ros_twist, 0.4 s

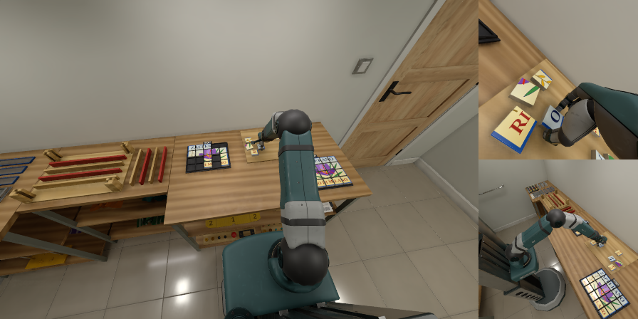R 723 -81 28, -1 -5 -100, 100 -7 0, 24, tips 15 19 124, 16 74 126, 6 43 72. Base. Head -8 51. Camera 15 162 796, 62 -9 -78, -14 -99 0

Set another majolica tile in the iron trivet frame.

twist: {linear: {x: 0.028, y: 0.008, z: -0.001}, angular: {x: -0.86, y: -0.14, z: 1.05}}
gripper: {position: 0.009}
thumb: {thumb_x: 0.000, thumb_y: 0.006, thumb_z: 0.000}
index: {index_x: -0.001, index_y: -0.009, index_z: -0.002}
middle: {middle_x: 0.000, middle_y: 0.000, middle_z: -0.011}
cmd_vel: {linear: {x: 0.000, y: 0.000}, angular: {z: 0.000}}
head: {pan: 0.00, tilt: 0.00}
